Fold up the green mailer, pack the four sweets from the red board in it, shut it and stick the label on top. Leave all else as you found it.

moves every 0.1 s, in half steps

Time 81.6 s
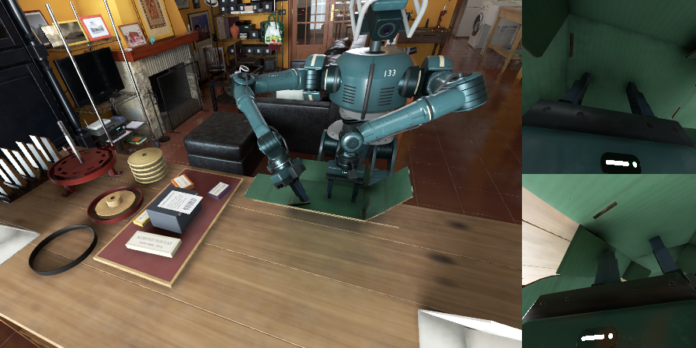C536 R525640401548576457566500575000e477575492 L558649409497599489405500533066e628564415

hold
hold
R497506497
hold
hold
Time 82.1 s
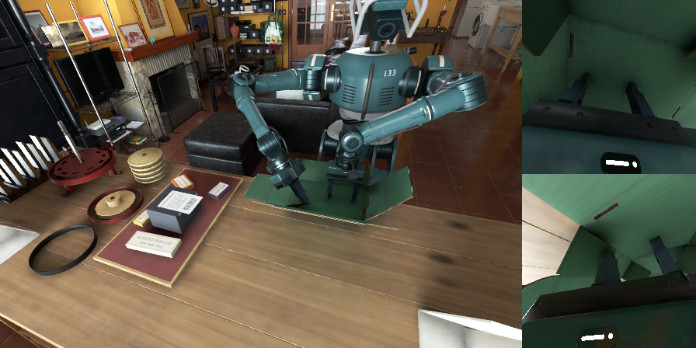C536 R525641401548576457566500575000e477576492 L558649409497599489405500533066e628564415

R499504497
R501508492
R505508489
R502486505
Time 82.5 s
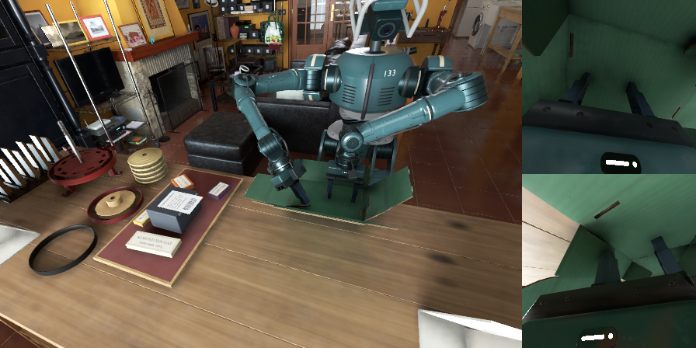C536 R526641400548577458566500575000e478576491 L558649409497599489405500533066e628564415

R490456528
R468432543
R449424547
R430438559502490501500
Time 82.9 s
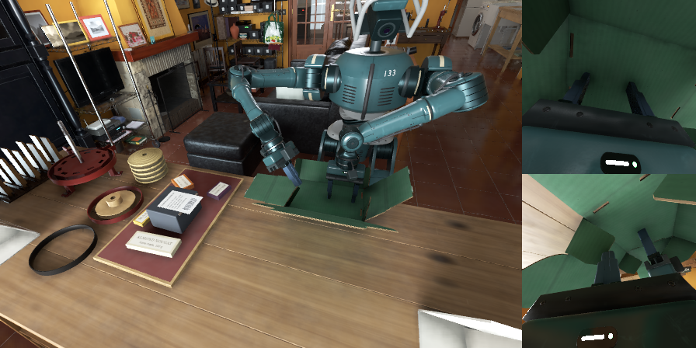C536 R518627410548576457566501575000e474571502 L558649409497599489405500533066e628564415

R414462576504478502500e478500580
R402488590503466503500e482512577
R394506598501460503500e487518571
R392526601500462504500e491522566
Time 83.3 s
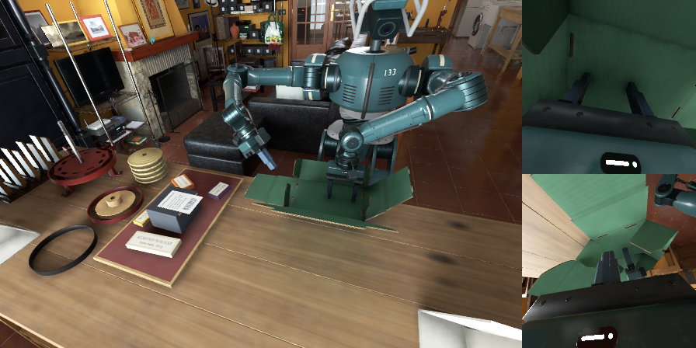C536 R499625430555578470546501589000e470573518 L558649409497599489405500533066e628564415

R398538599499468506500
R407552592496478509500
R416566583492488509500
R432578571492496509500
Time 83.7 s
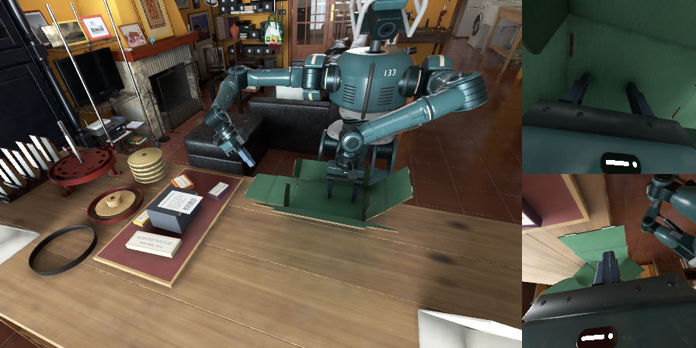C536 R483634447554580474534507594000e469578532 L558649409497599489405500533066e628564415

R450584554492500509500
R483586528495500507500
R511582505
R532568488
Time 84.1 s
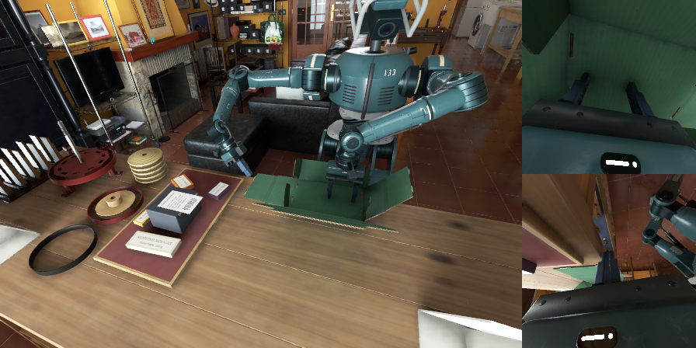C536 R479652454551581471533512594000e470582537 L558649409497599489405500533066e628564415

R540548485
R537516486502500495500
R529488489502500490500e496492489
R517462492503498484500
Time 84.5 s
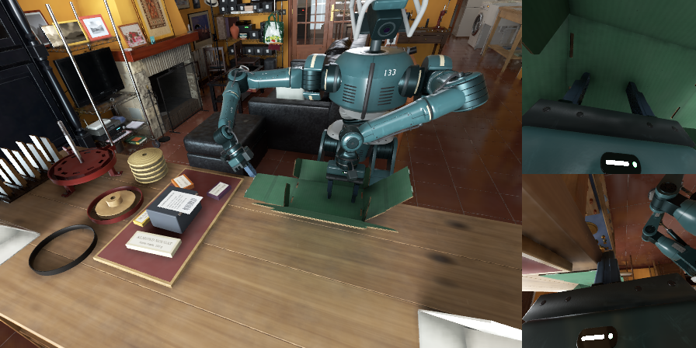C536 R485655452553580472534510594000e470582534 L558649409497599489405500533066e628564415

R511446494503498477500
R517436490504498471500
R525430483504498467500
R534436471500498470500
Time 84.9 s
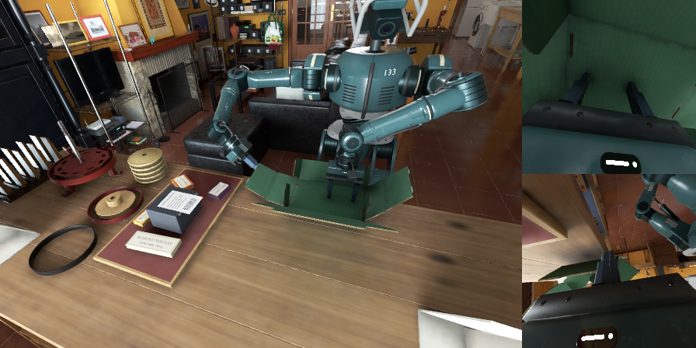C536 R490640450570567474534501594000e469581532 L558649409497599489405500533066e628564415

R541448461497500477500
R548466449499500488500
R556482442501500498500
R560498443504500511500
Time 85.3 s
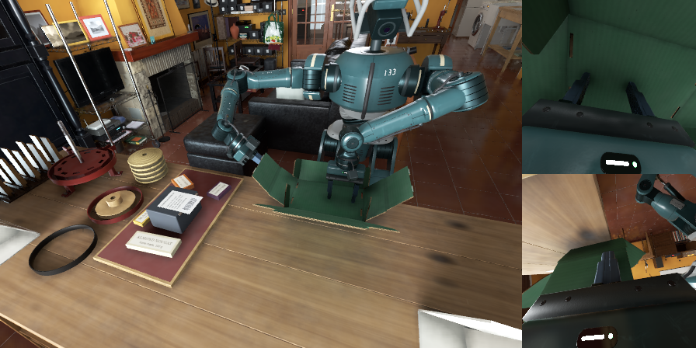C536 R498634441574562474533500594000e469580526 L557649409497599489405500532066e628564415

R557504449505500518500e504480451
R556508452506500520500
R554510456508500521500
R554520456508502521500
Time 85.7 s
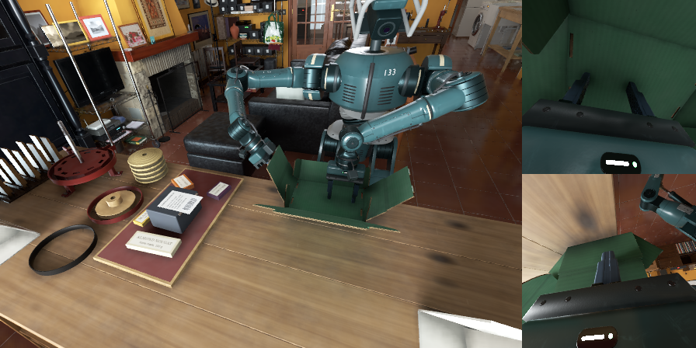C536 R512635431563574478533499594000e470576516 L558649409497599489405500532066e628564415

R552512462505500518500
R545510472504500515500
R537510479503500512500
R511498490503500508500
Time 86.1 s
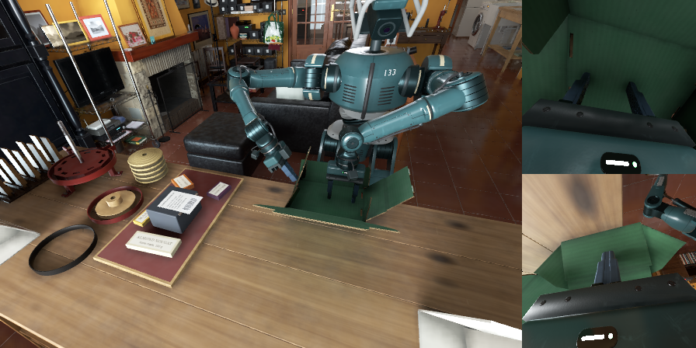C536 R520637425556581481533500594000e472573506 L558649409497599489405500532066e628564415

R479482504502500505500
R443460516502502505500e494478533
R423442521502500510540e495474537
R427420516506500516540
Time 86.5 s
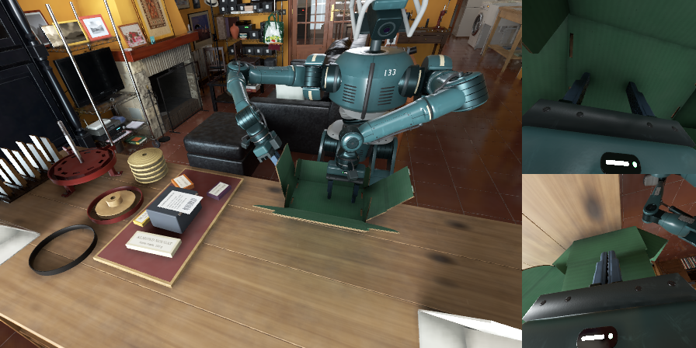C536 R509627429550585482533500594006e472569511 L558649409497599489405500532066e628564415

R444406508508500521540
R473400486511500529540
R505412463512500533540
R532460442513500534540e547436413
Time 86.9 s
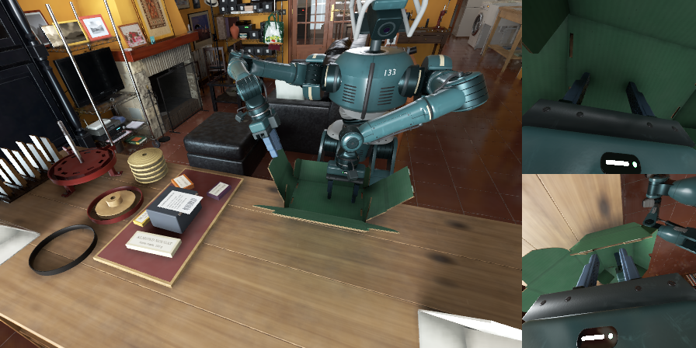C536 R505609427534593487534500594037e475559507 L558649409497599489405500532066e628564415

R541510435512500532540
R529524454508500521540
R511514481501500507540
R499504497500500500540
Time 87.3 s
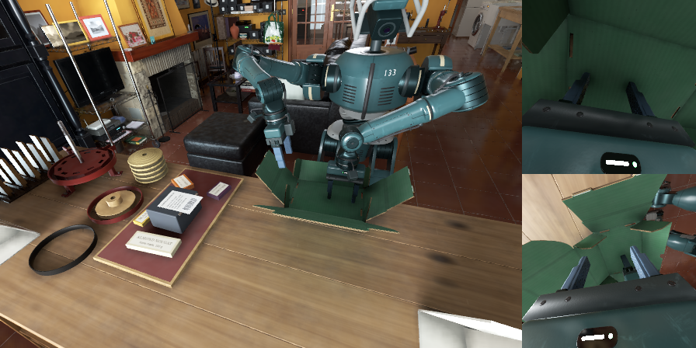C536 R511610418519598493534500594078e482553493 L558649409497599489405500532066e628564415

R498502499500500500537
hold
hold
hold
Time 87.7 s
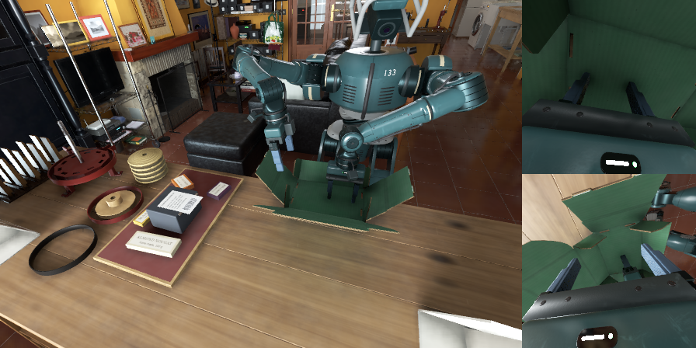C536 R511610418519598493534500594110e482552493 L558649409497599489405500532066e628564415

hold
R505534489510496498500
R510564482521494496500
R512576481526494496500
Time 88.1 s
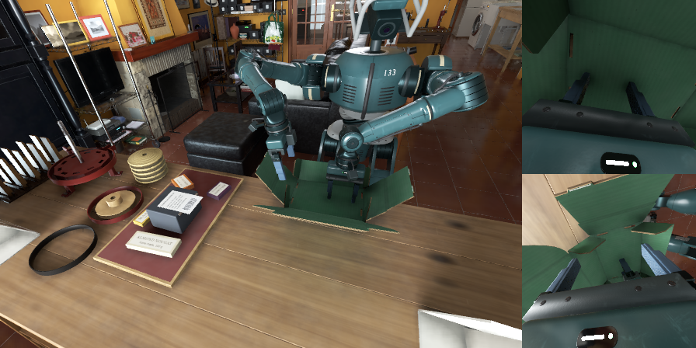C536 R512618416521598503531491595110e484555488 L557649409497599489405500532066e628564415

R511562490524494495500
R509542508517496496500
R509524524510500498500
R508516536505500498500
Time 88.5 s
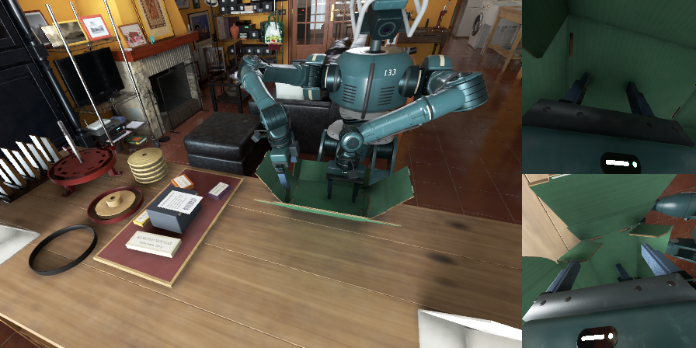C536 R515624418523597512529482594110e486559482 L558649409496599489405500532066e628564415

R508518541508500497500
R510520542512500497500e491496516
R510522542515502496500
R509524539518502495500
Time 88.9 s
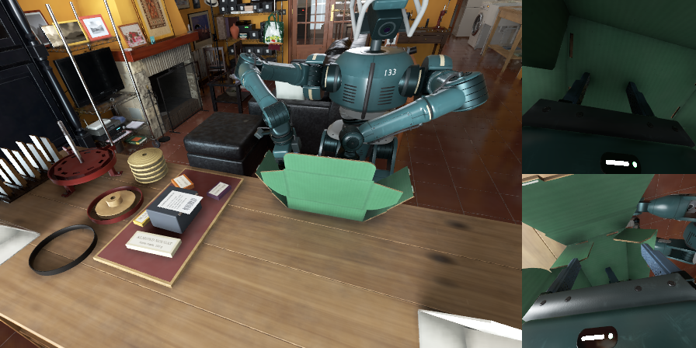C536 R517625425524596515528478593109e484558487 L557648409496599489405500532066e628564415

R506528536515500496500
R503534523497500503500
R499536508478502510488
R496530494482502507500
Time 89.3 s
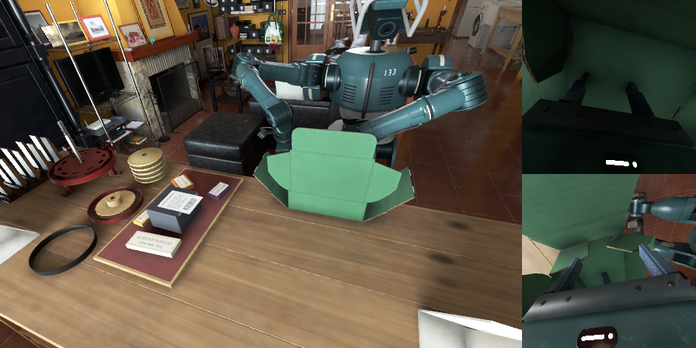C536 R519628430521597508529485595098e481558492 L557648409496599489405500532066e628564415

R496520489497500501481
R496524485504500500500
R496524485503502499482
R496524485500502500500
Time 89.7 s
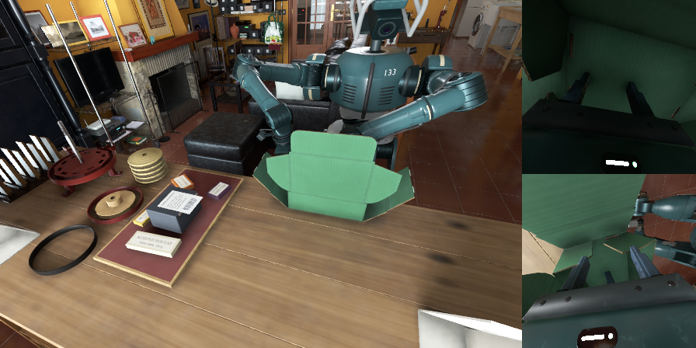C536 R518629427523597511529483594070e482559490 L557649409496599489405500532066e628564415

R495524487500502500483
R495524487497502501500
R497522488495502502484
R497522488492502503500
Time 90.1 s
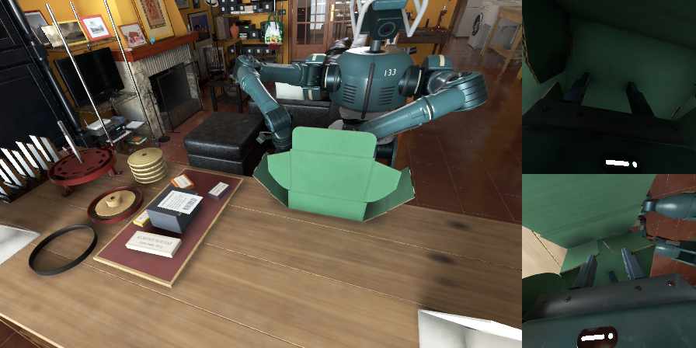C536 R518631425522597509530485594043e482560488 L557649409496599489405500532066e628564415

R497522488489500504484
R495522487484502506500
R497520488482502507500
R495518491487502505500
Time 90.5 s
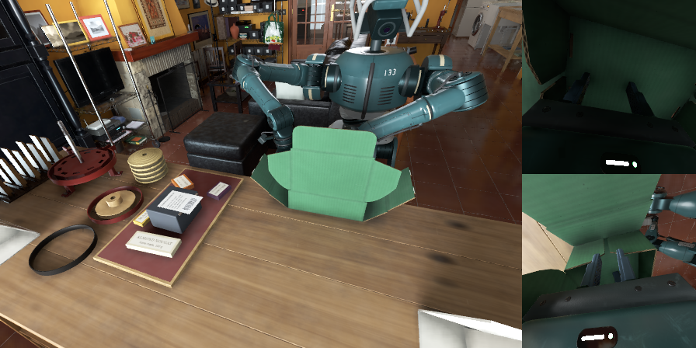C536 R518632423518598500532495595028e481560490 L557648409496599489405500532066e628564415

R496516494
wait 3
R497516497501500498505
R496514498503500499507
R496514498504500500500
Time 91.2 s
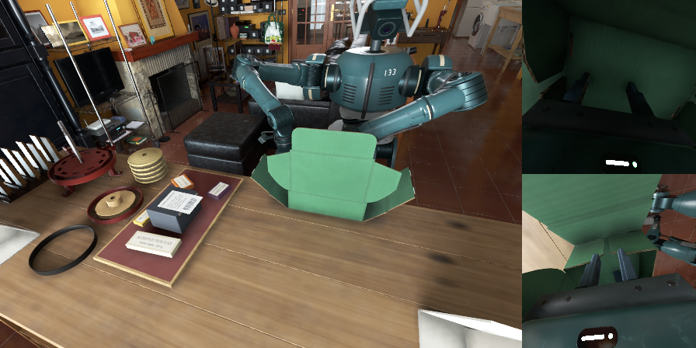C536 R518631423518598497532497595034e481559491 L557648409496599489405500532066e628564415

R498516499504500500500
hold
hold
R497518497 L501476503503502499468
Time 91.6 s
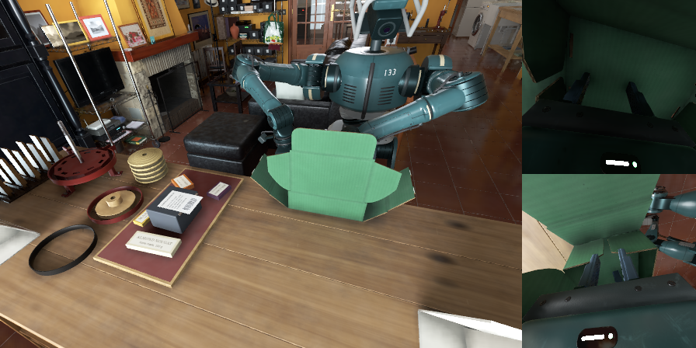C536 R518631423518598499532495595034e481559491 L557648409496599489405500532066e628564415

R497520497 L504426502
R496520498 L503380497
L505368498e529432515
L506366496e527432518
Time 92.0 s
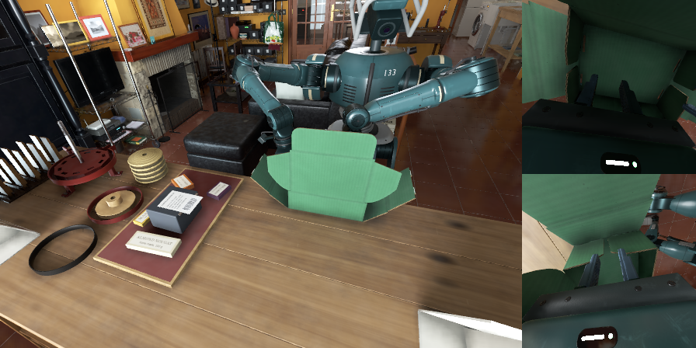C536 R518631423519598499532495595034e481560491 L558631410497599490405500532039e633554416

L516374494504500502500e535442515
L554402482508496508500
L595438467513490515500
L623472458518488519500
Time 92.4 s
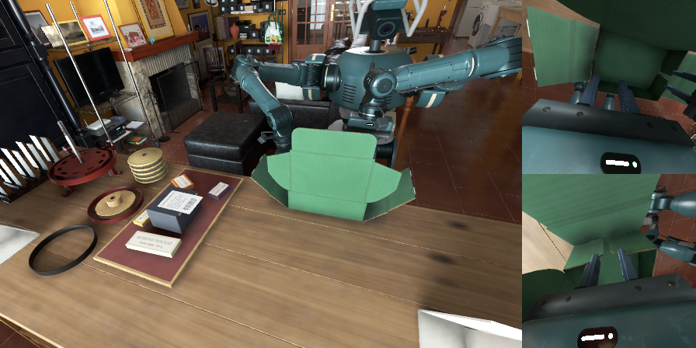C536 R518631423519598499532495595034e481560491 L566608408493599493405495531034e649545417

L633490456521486522500e665530498
L637502455521486522500e664540515
L635510456521486522500e652552527
L619536463519490526500e634570533
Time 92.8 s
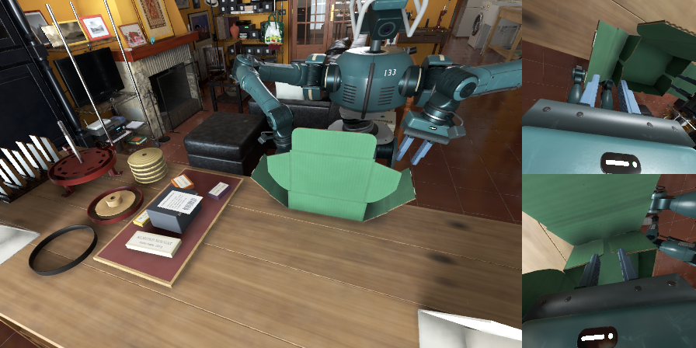C536 R518631423519598499532495595034e481560491 L598605398474596507405474518034e682553419

L597566468517494531500e615580537
L564590478512498527500e579572530
L532596488507498518507e541556516
L493580501505500509500e507530499
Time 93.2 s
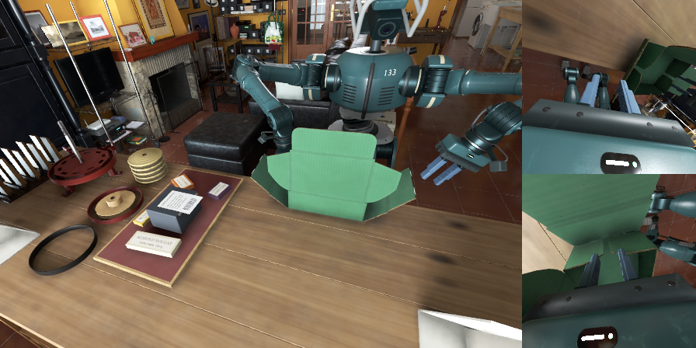C536 R518631423519598499532495595034e481560491 L613619394457589514411456512034e700568425

L467556512502500501519e481516483
L449514517e468500477
L444480519500500500518e467482481
R498520499 L442462518
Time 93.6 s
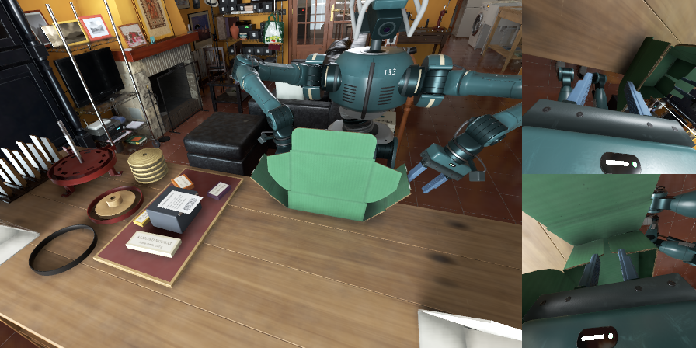C536 R518631423519598499532495595034e481559491 L604626397456588515412454512063e695568421

L440466517500500500519
L434478515
L429492513500500500519
L429504513
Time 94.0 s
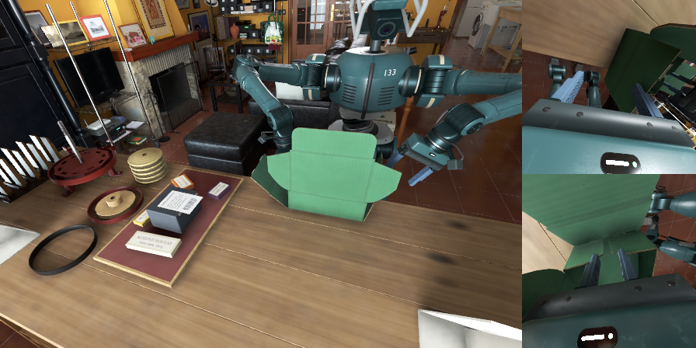C536 R518631423519598499532495595034e481560491 L591621401456588515412454512091e686565417

L433514514502500501508
L432528516e439496480
L429542517500500500491
L438550512493502495500
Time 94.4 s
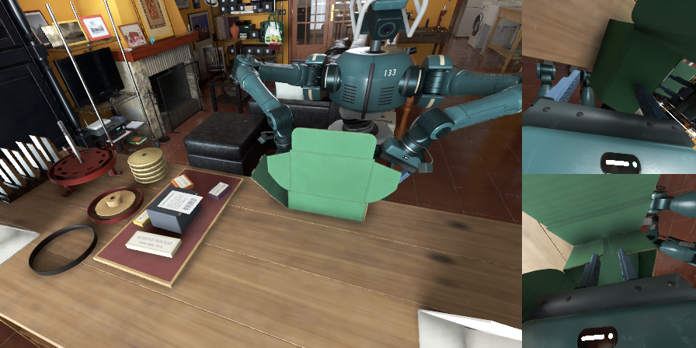C536 R518631423518598499532495595034e481560491 L579624404455588515412454512098e673564412

L450554504486506492481
L466548494475512487500
L479542484465516480481
L487532479460514476500
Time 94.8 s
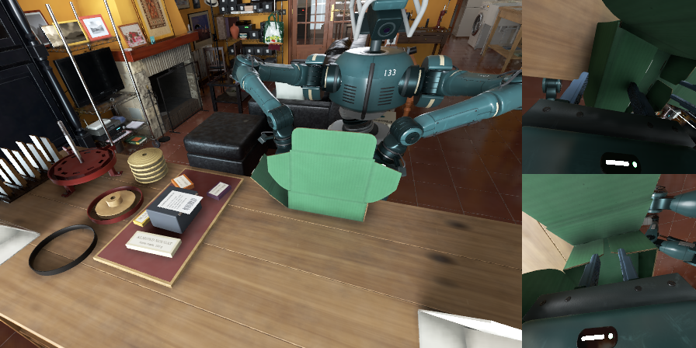C536 R518631423519598499532495595034e481560491 L569635404464593503410465526067e660562411

L493526475461508474481
L495524476463502475500
L498524475464496478481
L498526475465494485500
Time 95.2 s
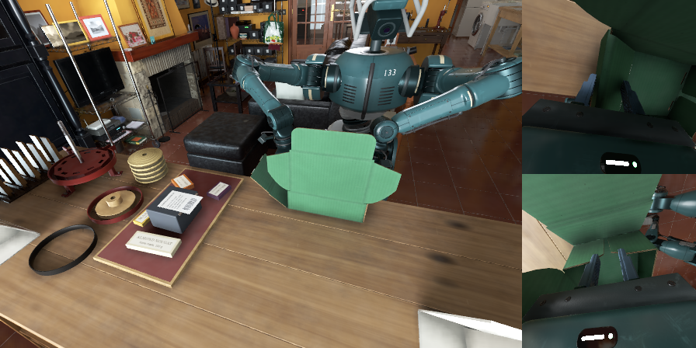C536 R518631423519598499532495595034e481560491 L569639400481595477407490534040e647555413

L495528476467494490490
L498524484479496493465
L500514491
L500510496
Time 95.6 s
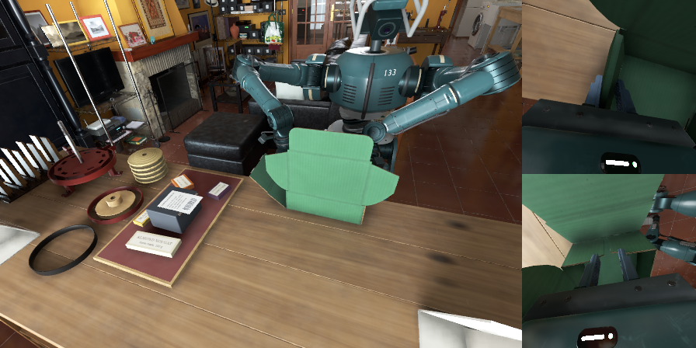C536 R518631423518598498532496595034e481560491 L569641397487591461406500533024e641553414

L502510496
L503510497
L503510497500498496500
L506510496
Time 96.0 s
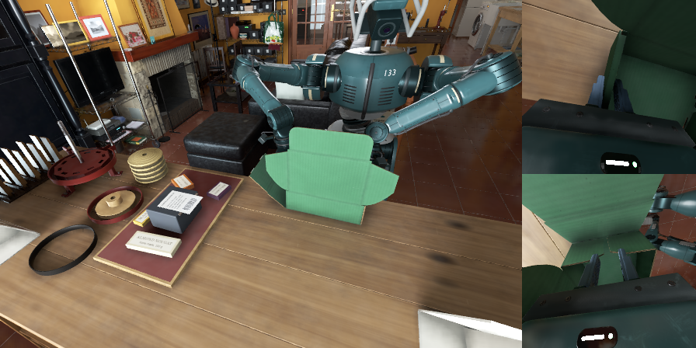C536 R518631423519598499532495595034e481560490 L569641396485591462406498533018e642553414

L506510496
hold
hold
L503510497
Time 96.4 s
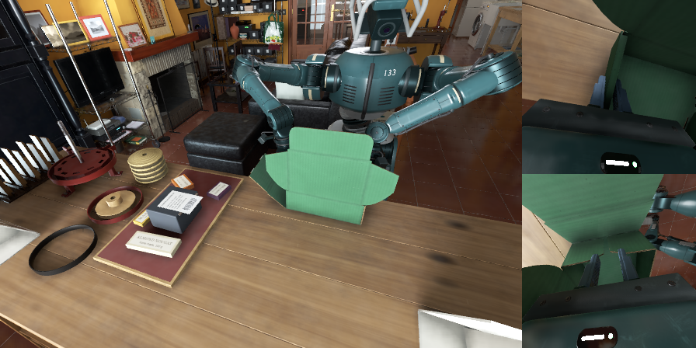C536 R518631423519598499532495595034e481560490 L570641396485591461406498533015e643553414

L503510497
hold
L500506500e490496502
L498502499e492494503
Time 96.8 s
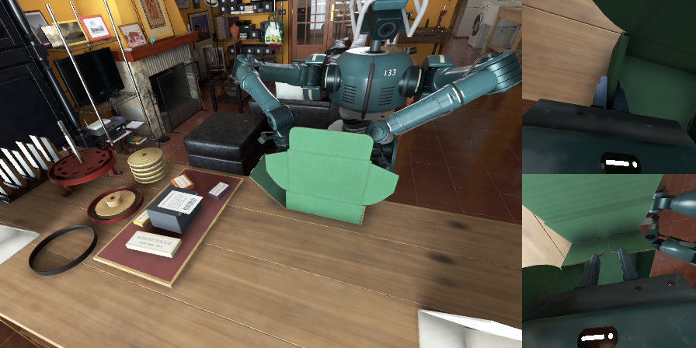C536 R518631423519598499532495595034e481560490 L570641396486591461406500534009e642553414

L498500499
hold
hold
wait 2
L498510499503496499507
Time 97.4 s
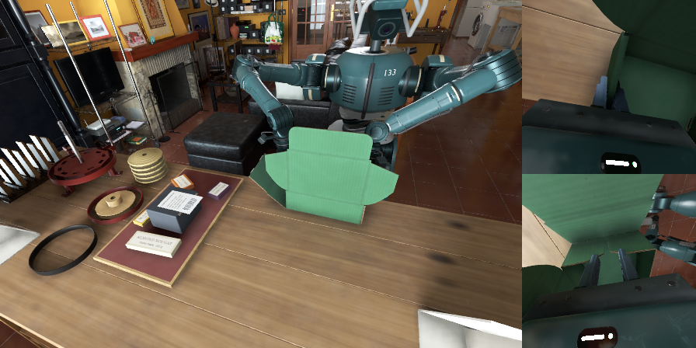C536 R518631423519598499532495595034e481560490 L570640396486591460406500534009e642552415

L500520500
L498528499503496499507
L498536499503498499507
L500544500503498499507
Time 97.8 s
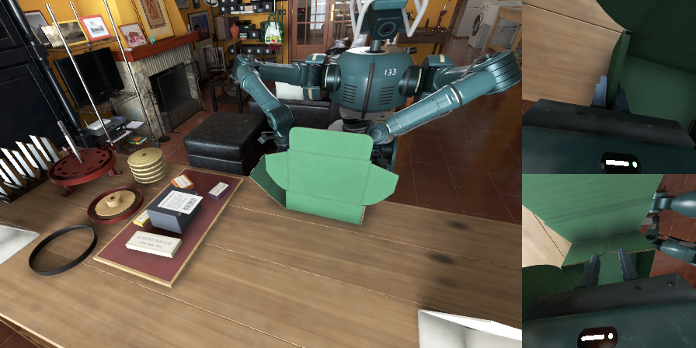C536 R518631423518598499532495595034e481560490 L570642396486591461406500533010e641554414

L500544500
L500542500
L500540500
L500534500
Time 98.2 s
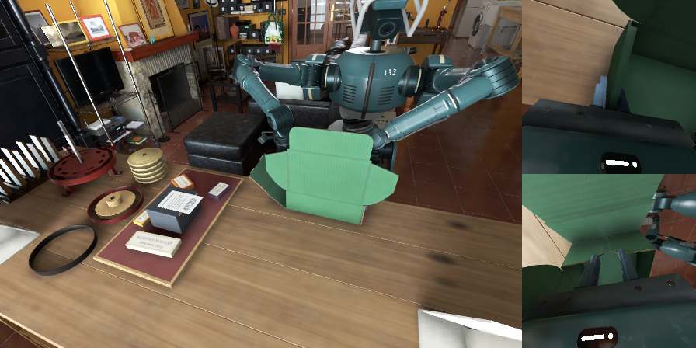C536 R518631423518598498532496595034e481560490 L570646396486591461406499533010e640556413

hold
hold
hold
hold
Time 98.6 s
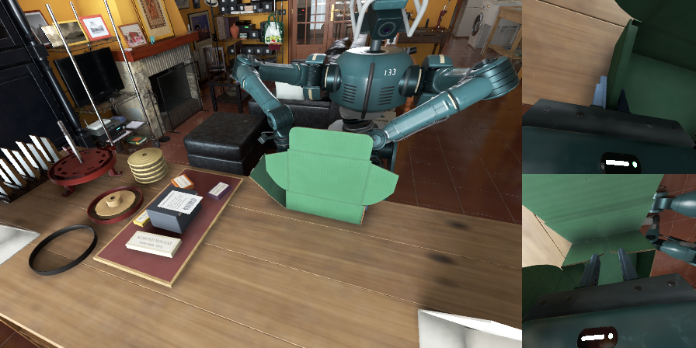C536 R518631423518598498532496595034e481560490 L570647396486591462406500533010e640556413

R495484502503498499500e501486507 L499526497498498499490
R491448505498492499500 L499524497
R477422507488470497500
R459418515478448495500 L499522497
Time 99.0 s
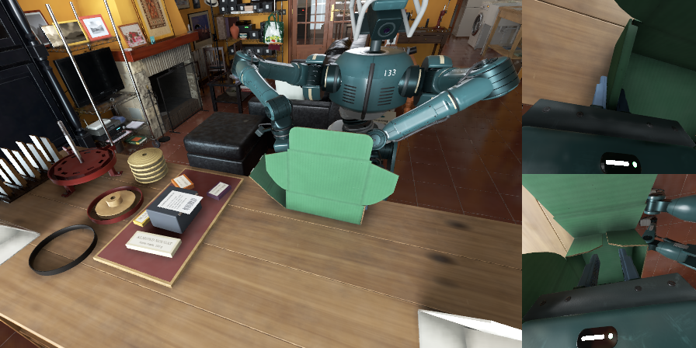C536 R517624424519598498527497596036e480557494 L570647396486591462406500533009e640556413

R448430519475436493500
R442444523473432492500
R435468524471430492500e474522565
R425494526470430493500
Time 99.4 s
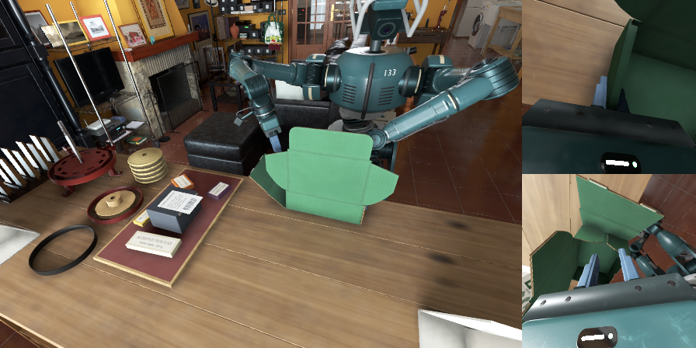C536 R504610429528595489476518595036e474560508 L570647396486591462406500533009e640556413

R415522530468432493500
R404546534468432493500
R401562537467432494500
R410568535471438496500
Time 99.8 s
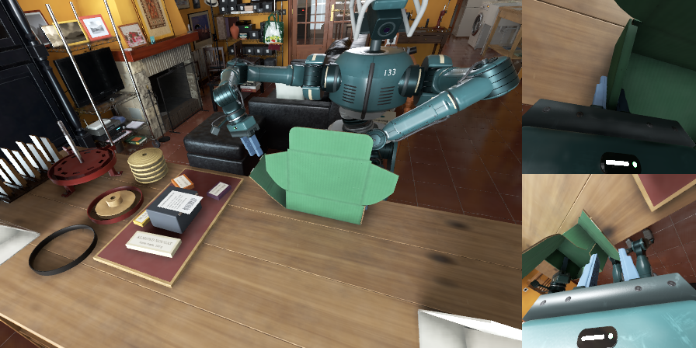C536 R485617437539590483437540566036e470570520 L570647396486591462406500533009e641556413

R445578520479458497500
R486582503489478500510e498520499
R527552488e500502489
R553510479500498500518
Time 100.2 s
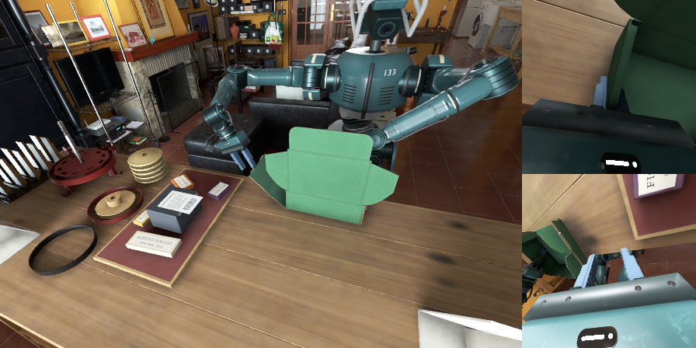C536 R481632440544588483426546548046e470574522 L570647396487591462406500533009e641556413

R563472475
R561454476502500501517
R558454477
R557468475500500500519
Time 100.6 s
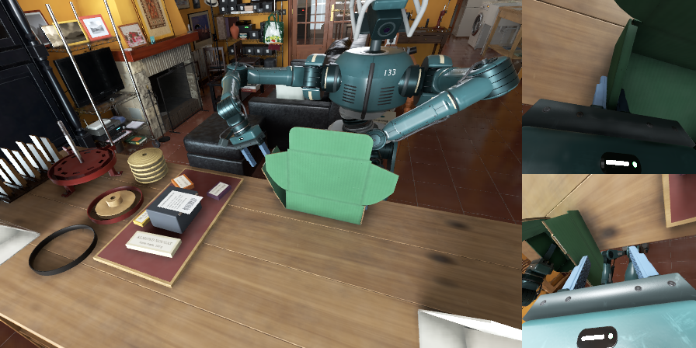C536 R493624435543589483425546548071e470571518 L570647396487591462406500533009e640556413

R559484471
R560496467501500498517
R561508466
R560520467501500498505e510492458
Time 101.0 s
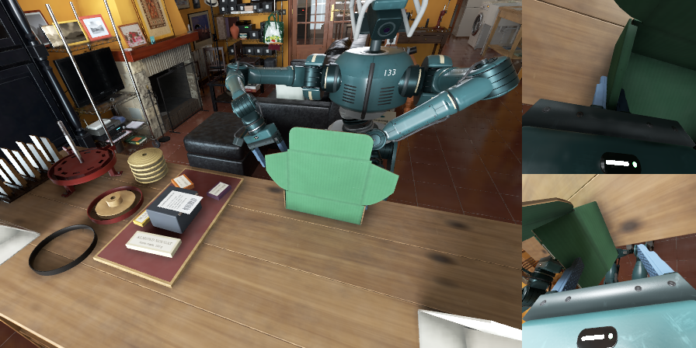C536 R506622429544588483425546548097e471570511 L570647396487591462406500533009e640556413

R563532471e510492463
R563544471499500502490
R554552471497496507500
R538552473493490516477
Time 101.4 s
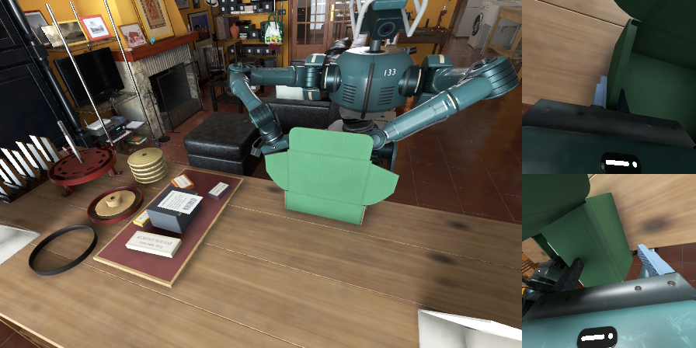C536 R518629423542589482424545547098e474569503 L570647396487591462406500533009e640556413

R518546475488486527500
R504538476486484537463
R495530476486488542500
R490524478485492544460
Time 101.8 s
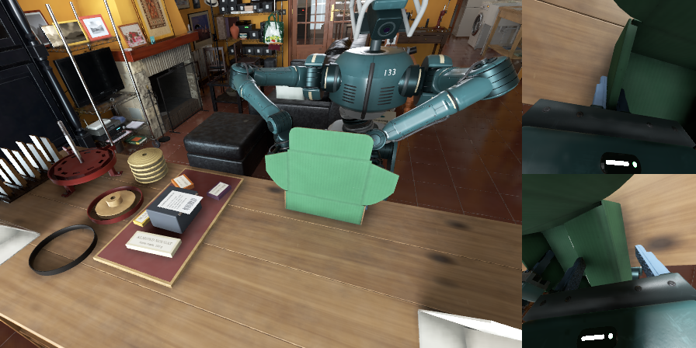C536 R521637418521595477411528535085e477567495 L570647396487591462406500533009e640556413

R486522481486498542462
R485522480486504537460
R483524479483508534467e523482468
R483524479482508531460
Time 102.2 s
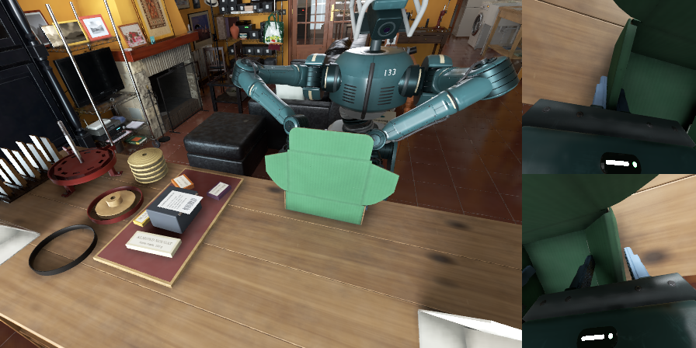C536 R519640415497595469406509534054e481563489 L570647396487591462406500533009e640556413

R487516485488504519460
R490508493495502507460
R495504498 L498522499
R496504498
